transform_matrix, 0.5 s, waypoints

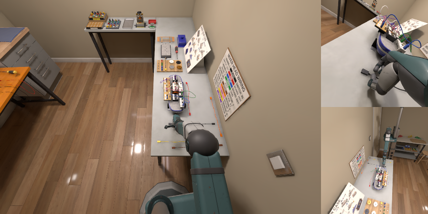R 106 645 10, -15 4 -99, 31 95 0, 2, tips 18 35 107, 18 59 108, 6 43 74. Base. Head 82 58. Camera -50 242 930, 7 52 -85, 99 -14 0
matrix: -0.939 0.309 -0.151 0.106 0.306 0.951 0.045 0.645 0.157 -0.004 -0.988 0.010; gripper: 0.002; thumb: 0.018 0.035 0.107; index: 0.018 0.059 0.108; middle: 0.006 0.043 0.074
base: 0.000 0.000 0.000
head: 1.432 1.014

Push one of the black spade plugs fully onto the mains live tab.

matrix: -0.942 0.300 -0.151 0.100 0.296 0.954 0.052 0.645 0.159 0.004 -0.987 -0.006; thumb: 0.018 0.034 0.107; index: 0.019 0.060 0.108
